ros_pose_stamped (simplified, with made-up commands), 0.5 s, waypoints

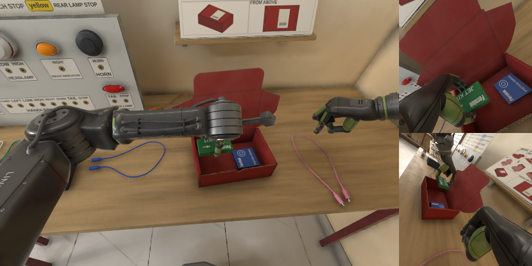R 441 -402 145, 16 23 -96, 57 77 28, 0, tips 21 44 81, 17 47 124, 6 43 74, -10 40 66, -22 39 60. L 447 -93 113, -1 0 -100, -100 -5 1, 50, tips 15 -14 124, 24 -79 125, 7 -79 125, -10 -42 56, -22 -42 51. Base. Camera 101 -13 548, 67 -7 -74, -11 -99 0
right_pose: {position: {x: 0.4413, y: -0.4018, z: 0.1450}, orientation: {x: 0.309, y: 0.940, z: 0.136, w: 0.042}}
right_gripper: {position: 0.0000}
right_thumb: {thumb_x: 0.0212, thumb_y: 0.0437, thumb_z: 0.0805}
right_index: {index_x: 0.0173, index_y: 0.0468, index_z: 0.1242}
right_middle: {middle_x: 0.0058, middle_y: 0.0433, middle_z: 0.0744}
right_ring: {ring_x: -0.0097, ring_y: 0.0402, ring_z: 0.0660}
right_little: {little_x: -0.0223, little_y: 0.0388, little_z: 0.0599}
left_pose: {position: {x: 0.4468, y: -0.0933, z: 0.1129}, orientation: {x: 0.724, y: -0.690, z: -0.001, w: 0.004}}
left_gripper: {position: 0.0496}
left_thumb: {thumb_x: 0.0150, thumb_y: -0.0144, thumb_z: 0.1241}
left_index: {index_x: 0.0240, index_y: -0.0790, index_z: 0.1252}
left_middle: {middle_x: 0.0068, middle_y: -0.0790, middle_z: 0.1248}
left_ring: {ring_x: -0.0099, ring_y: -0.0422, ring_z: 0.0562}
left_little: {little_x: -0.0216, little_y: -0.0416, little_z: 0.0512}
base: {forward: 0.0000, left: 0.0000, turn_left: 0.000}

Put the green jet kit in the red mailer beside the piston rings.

right_pose: {position: {x: 0.4411, y: -0.4011, z: 0.1458}, orientation: {x: 0.309, y: 0.940, z: 0.136, w: 0.043}}
right_thumb: {thumb_x: 0.0212, thumb_y: 0.0438, thumb_z: 0.0806}
right_index: {index_x: 0.0168, index_y: 0.0482, index_z: 0.1250}
right_middle: {middle_x: 0.0058, middle_y: 0.0433, middle_z: 0.0743}
right_ring: {ring_x: -0.0097, ring_y: 0.0402, ring_z: 0.0659}
right_little: {little_x: -0.0221, little_y: 0.0386, little_z: 0.0603}
left_pose: {position: {x: 0.4503, y: -0.1168, z: 0.0357}, orientation: {x: 0.725, y: -0.688, z: 0.002, w: 0.001}}
left_gripper: {position: 0.0347}
left_thumb: {thumb_x: 0.0160, thumb_y: -0.0315, thumb_z: 0.1213}
left_index: {index_x: 0.0233, index_y: -0.0701, index_z: 0.1242}
left_middle: {middle_x: 0.0065, middle_y: -0.0702, middle_z: 0.1229}
left_ring: {ring_x: -0.0104, ring_y: -0.0417, ring_z: 0.0567}
left_little: {little_x: -0.0209, little_y: -0.0408, little_z: 0.0518}
